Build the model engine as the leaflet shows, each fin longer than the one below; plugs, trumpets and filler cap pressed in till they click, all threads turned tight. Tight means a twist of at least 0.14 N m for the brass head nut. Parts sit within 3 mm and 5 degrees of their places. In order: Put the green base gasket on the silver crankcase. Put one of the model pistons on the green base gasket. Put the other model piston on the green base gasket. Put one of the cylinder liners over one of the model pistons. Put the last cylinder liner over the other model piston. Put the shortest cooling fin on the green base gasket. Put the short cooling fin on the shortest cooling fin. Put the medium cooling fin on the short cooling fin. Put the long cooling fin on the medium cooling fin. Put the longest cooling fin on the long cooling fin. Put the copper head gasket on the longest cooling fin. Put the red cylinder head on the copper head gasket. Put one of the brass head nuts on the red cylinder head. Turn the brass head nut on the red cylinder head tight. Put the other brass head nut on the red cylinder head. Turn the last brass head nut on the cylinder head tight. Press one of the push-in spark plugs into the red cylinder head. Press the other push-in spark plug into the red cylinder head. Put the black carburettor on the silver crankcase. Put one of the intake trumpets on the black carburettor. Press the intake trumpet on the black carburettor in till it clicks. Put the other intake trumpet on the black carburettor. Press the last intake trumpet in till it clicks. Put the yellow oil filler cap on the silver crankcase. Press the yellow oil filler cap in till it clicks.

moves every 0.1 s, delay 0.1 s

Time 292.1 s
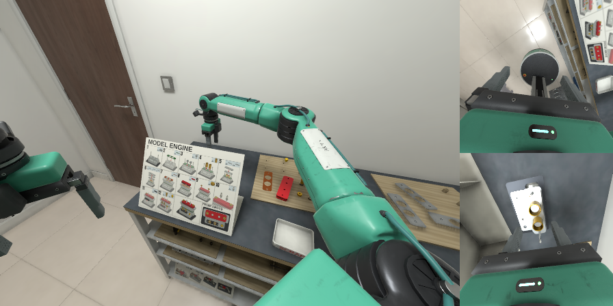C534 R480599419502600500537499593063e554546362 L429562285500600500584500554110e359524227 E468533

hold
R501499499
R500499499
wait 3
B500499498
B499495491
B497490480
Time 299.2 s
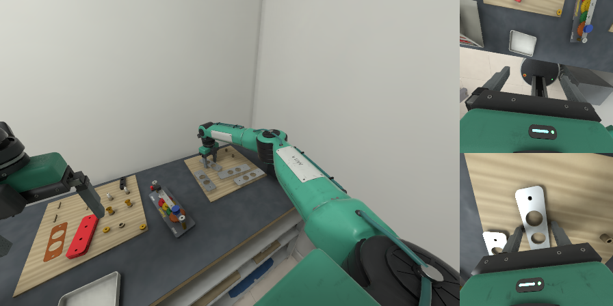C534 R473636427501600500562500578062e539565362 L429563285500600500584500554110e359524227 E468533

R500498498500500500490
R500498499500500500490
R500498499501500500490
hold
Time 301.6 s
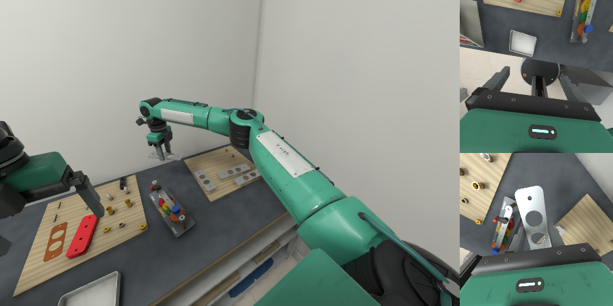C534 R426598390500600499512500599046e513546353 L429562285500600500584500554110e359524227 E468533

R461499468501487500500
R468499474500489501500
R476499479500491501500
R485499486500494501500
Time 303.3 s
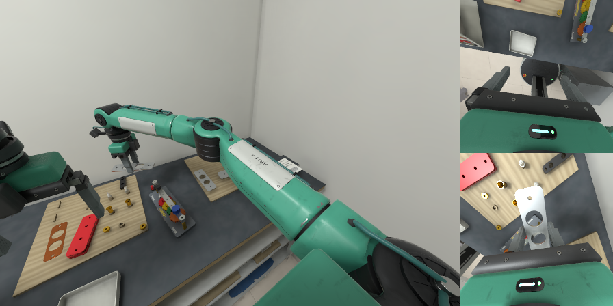C534 R403598372500600500486500599046e492548341 L429562285500600500584500554110e360524227 E468533

B503520511
B505530517
B506539523
B507548528
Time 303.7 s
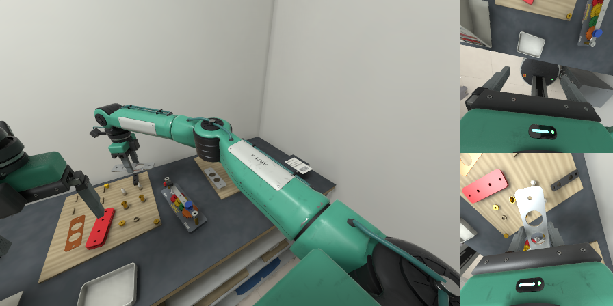C534 R403598372500600500486500599046e494548342 L428562285500600500584500554110e361524228 E468533

B507555531
B508559534
B509563537
B509565538
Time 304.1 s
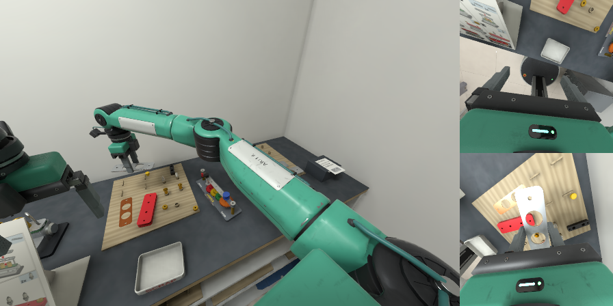C534 R403598372500600500486500599046e492547341 L429562285500600500584500554110e359524226 E468533

B508565538
B508564537
B508560535
B508555532
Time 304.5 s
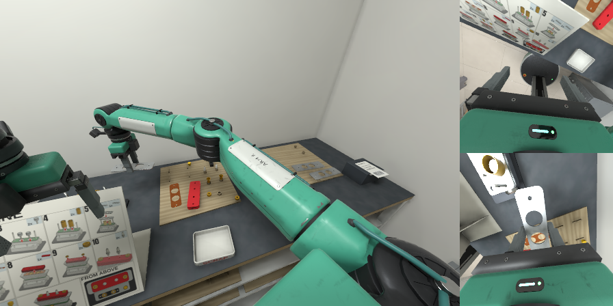C534 R403598372500600500486500599046e497547343 L429562285500600500584499554110e364524230 E468533

B507548528
B506541524
R503499500500499501500 B505532519
B503522513
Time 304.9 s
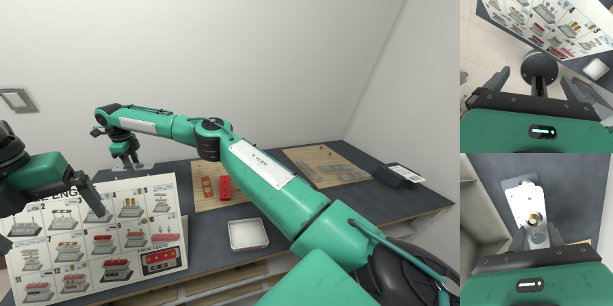C534 R404598372500600500486500599046e496547342 L429562286501600500584499554110e362523229 E468533

B502512507
hold
hold
hold
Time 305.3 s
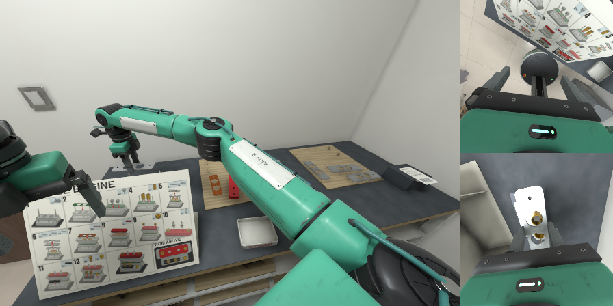C534 R404598373500600500485500599046e493548342 L429562286500600500584500554110e360523227 E468533

hold
hold
hold
hold
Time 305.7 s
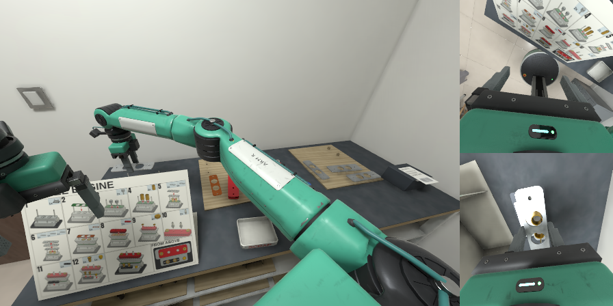C534 R403598372500600500485500599046e492548341 L429562285500600500584499554110e360524227 E468533

hold
R502503499
R502507498
R502508498500501500500
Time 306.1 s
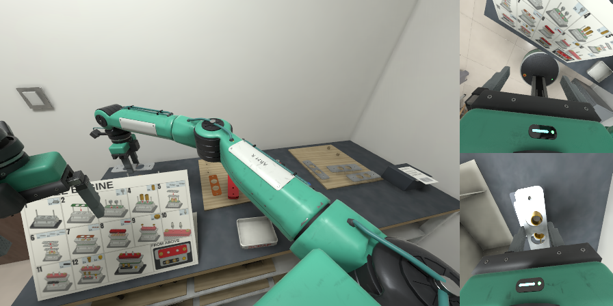C534 R403600372500600500485500599046e492548341 L429562285500600500584500554110e360524227 E468533

R502506499
R502503500500500500500
hold
hold
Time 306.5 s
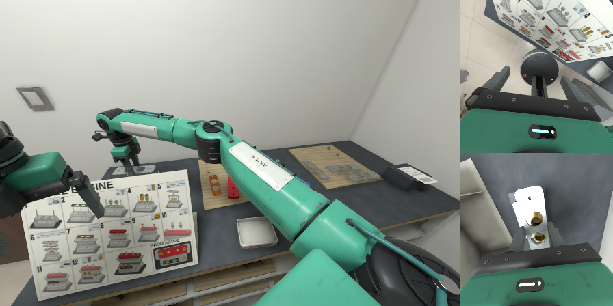C534 R403602372500600500486500599046e492550342 L429562285500600500584500554110e360524227 E468533

hold
hold
R501498499
hold
R501498498
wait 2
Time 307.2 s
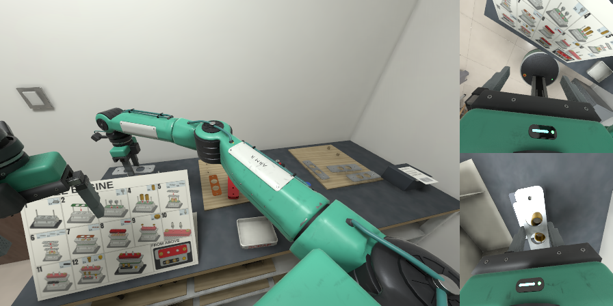C534 R403602372500600500486500599046e492550342 L429562285500600500584500554110e360524227 E468533

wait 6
R506500501
R511501501
R514502502
R514502502
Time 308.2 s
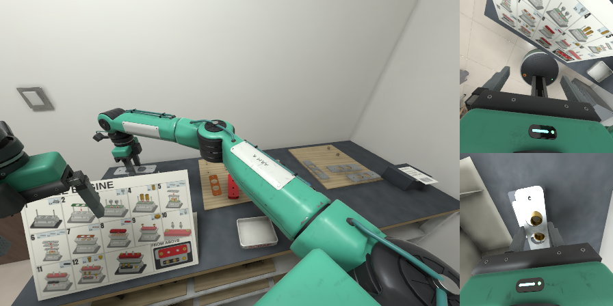C534 R405602372500600500486500599046e495550344 L429562285500600500584499554110e360524227 E468533

R513502501500500499500
R511503500
R507504500
R503504500
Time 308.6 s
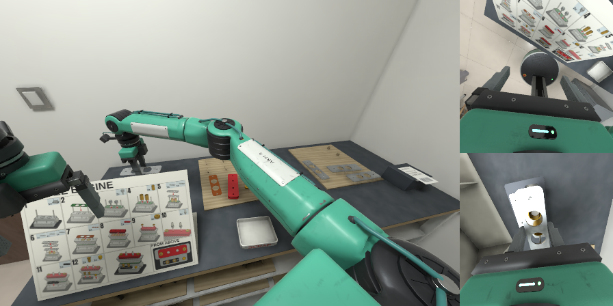C534 R409604373501600500486500599046e500550347 L429562285500600500584500554110e360524227 E468533

hold
hold
hold
R502505499
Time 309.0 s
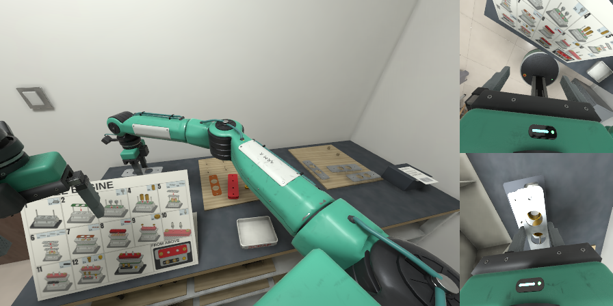C534 R410605373501600500486500599046e500551347 L429562285500600500584500554110e360524227 E468533

R502513499
R502520500e499509499
R502524500
R502521500
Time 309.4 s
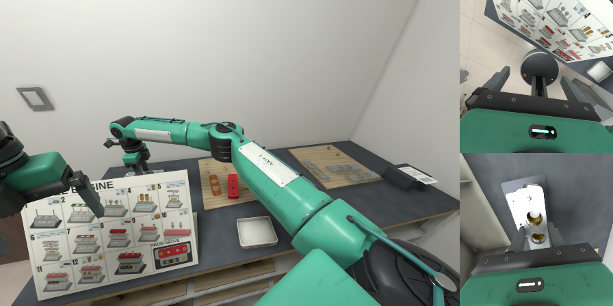C534 R410611373501600500486500599046e501553348 L429562285500600500584500554110e360524227 E468533

R502517500
R502512500
R502507500
hold
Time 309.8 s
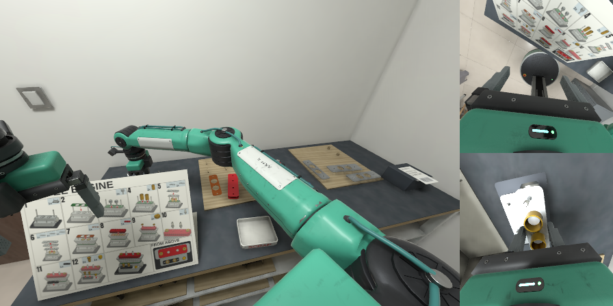C534 R410619373501600500485500599046e500557348 L429562285500600500584500554110e360523227 E468533

R502500500
hold
hold
R502500500501500500513
hold
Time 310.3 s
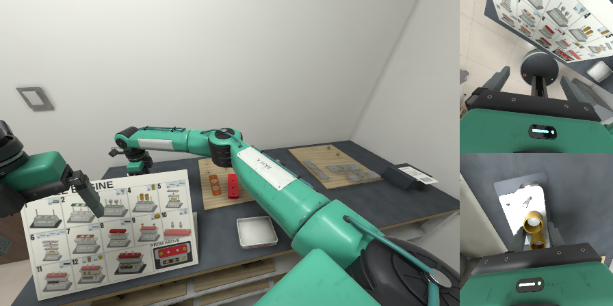C534 R410620373501600500485500599049e500558348 L429562285500600500584500554110e360524227 E468533

hold
hold
R501494498
R501488499
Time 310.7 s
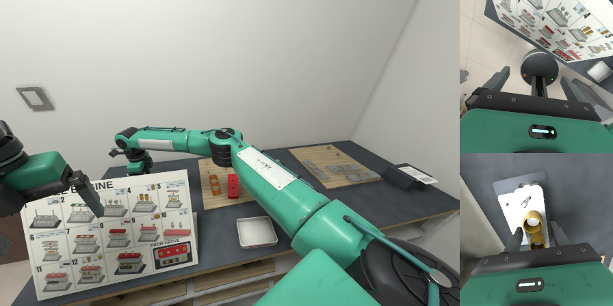C534 R410620373501600501485499599059e501558348 L429562285500600500584500554110e360524227 E468533

R501478499
R501466499
R508460500500501500507e504478500
R520460502500504500500
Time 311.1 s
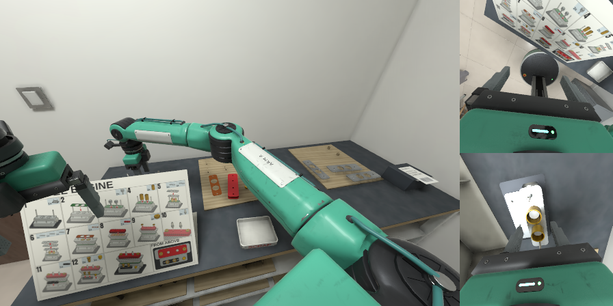C534 R410611373501600501485499599059e501554348 L429562285500600500584500554110e360524227 E468533

R536469506499507500500
R552485510499510500500
R561497512500511500500e559497523
R563500511500512500500e560498519
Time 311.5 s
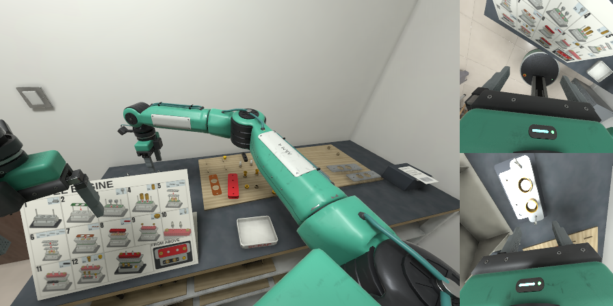C534 R428598377501600501498499600066e516546355 L429562286500600500584499554110e360523227 E468533

R563499510499512500500e559499514
R562500511499512500500e557502510
R562500511499512500500e555502506
R562500511499512499500e554503502
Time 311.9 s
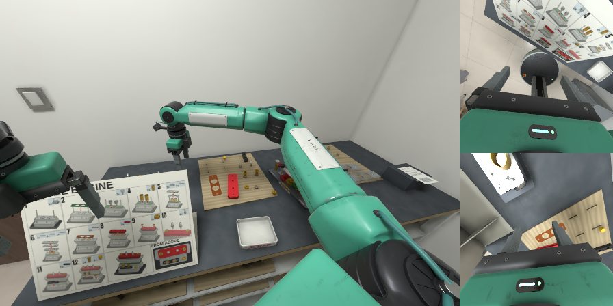C534 R455599382500600501516499599066e544545362 L429562285500600500584500554110e359524227 E468533

R563500511499512499500e555503498
R562500511500512500500e553503495
R562500511500512500500e552505492
R561499511500512500500e550505489
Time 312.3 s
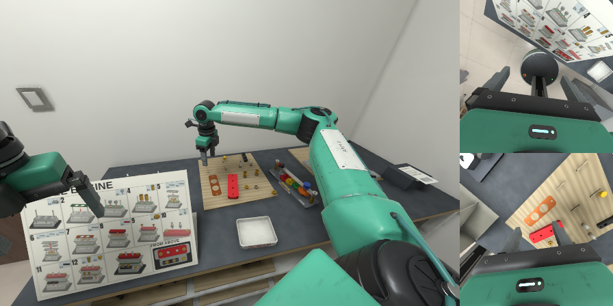C534 R482599387500600501534500594066e569546361 L428562285500600500584500554110e359524227 E468533

R562499511500512499500e549505486
R561500511499512499500e546507484
R560500511499512500500e543505482
R561499511500512500500
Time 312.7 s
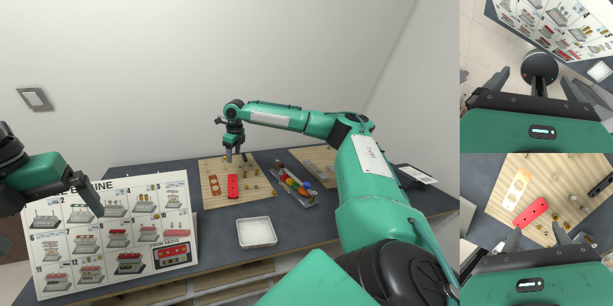C534 R506599392500600500549500587066e592548354 L428562286500600500584500554110e359524227 E468533

R561498510500512499500
R561499510500512499500
R560499511500512500500
R560499511500512500500
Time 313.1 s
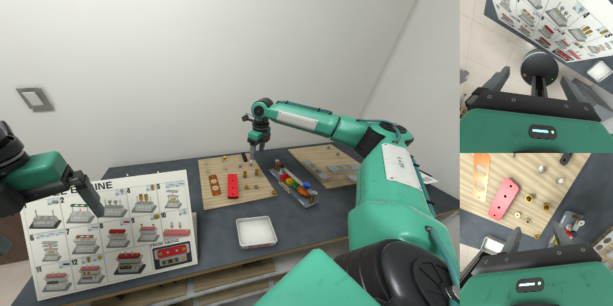C534 R536599398500600500566500575066e610552345 L428562286500600500584500554110e359524227 E468533

R560499510500514499500
R560500510500518499500
R560500511500519500500
R560501511500516500500
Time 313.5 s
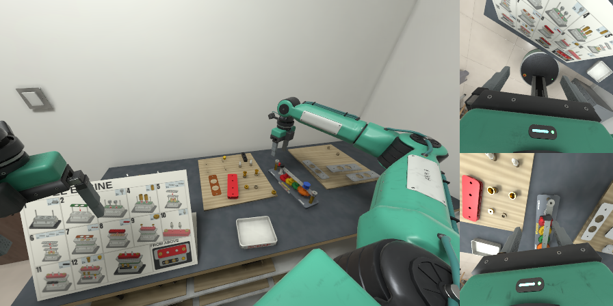C534 R563599404500600500582501557066e623556334 L428562286500600500584500554110e359524227 E468533

R560503511501512499500
R559504510501508499500
R559507510500506500500
R560510511500507500500
